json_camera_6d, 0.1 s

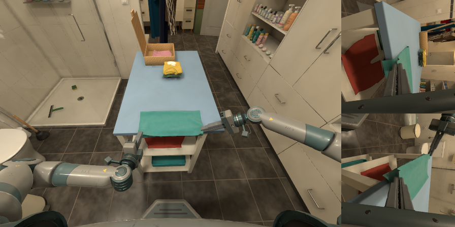R 181 87 726, -81 30 50, -55 -68 -49, 2. L -164 113 710, 6 -49 87, -1 -87 -49, 2. Base. Head 0 50. Camera 637, 0 -64 -77
{"right": {"position": [0.181, 0.087, 0.726], "rotation": [-0.190, 0.674, -0.714, -0.550, -0.676, -0.491], "gripper": 0.002}, "left": {"position": [-0.164, 0.113, 0.710], "rotation": [-0.998, -0.017, 0.057, -0.013, -0.873, -0.487], "gripper": 0.002}, "base": [0.000, 0.000, 0.000], "head": [-0.002, 0.872]}

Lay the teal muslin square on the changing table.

{"right": {"position": [0.182, 0.089, 0.726], "rotation": [-0.189, 0.674, -0.714, -0.550, -0.675, -0.492], "gripper": 0.003}, "left": {"position": [-0.163, 0.118, 0.708], "rotation": [-0.999, -0.011, 0.044, -0.012, -0.866, -0.501], "gripper": 0.003}, "base": [0.000, 0.000, 0.000], "head": [-0.003, 0.872]}
